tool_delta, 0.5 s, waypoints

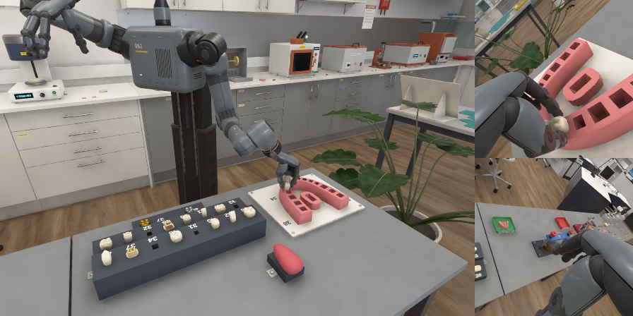R -437 59 728, 0 100 0, -42 0 -91, 96, tips 17 -13 122, 29 106 123, 6 107 125, -18 107 121. L 180 504 825, -1 100 -2, -94 -2 -35, 8, tips 17 -28 124, 25 -61 125, 6 -45 64, -14 -42 57. Base. Camera 571, 0 44 90, 100 -1 0

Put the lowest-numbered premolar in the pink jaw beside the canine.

R500500500 L500500500500500500510t500506500i501492500m500501503r500501504 B501500499
